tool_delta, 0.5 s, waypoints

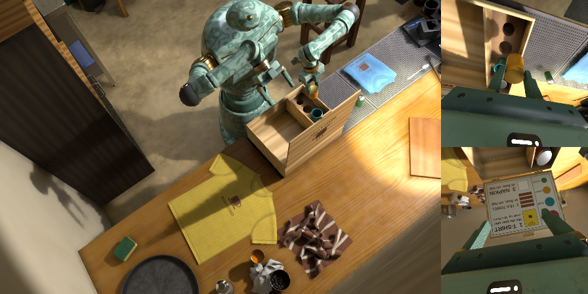R 57 1252 834, 50 67 -55, 74 -1 67, 109. L 212 1442 975, 13 98 -17, 81 -1 59, 39. Base. Camera 1650, -13 89 44, 99 15 0

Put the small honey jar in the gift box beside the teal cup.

R500500500500500500500 L506466551501500500496 B500500500
